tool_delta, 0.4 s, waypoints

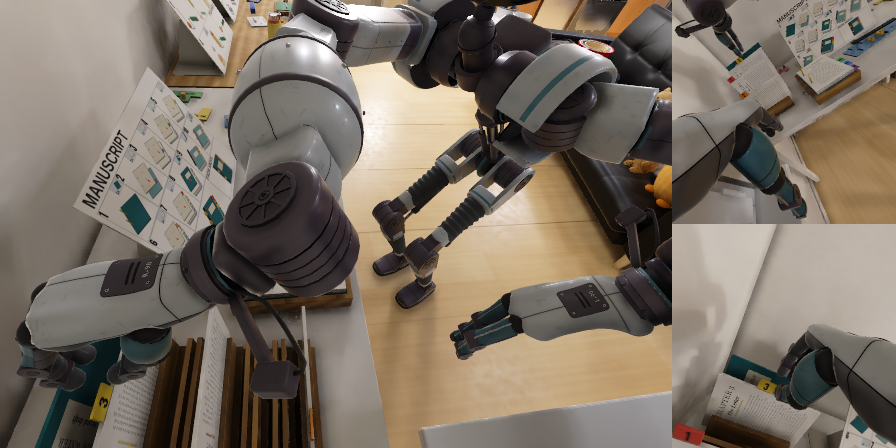R -205 346 87, -39 90 -17, -91 -41 -5, 15, tips 21 40 153, 30 76 154, 6 76 154. L 298 458 174, 0 100 0, 99 0 12, 119, tips 22 14 152, 30 -130 154, 6 -130 154. Base. Camera 614, 6 77 64, 100 -8 0

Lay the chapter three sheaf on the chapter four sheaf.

R494479542500501500501t500500500i500500500m500500501 L500500500500500500500 B500500500
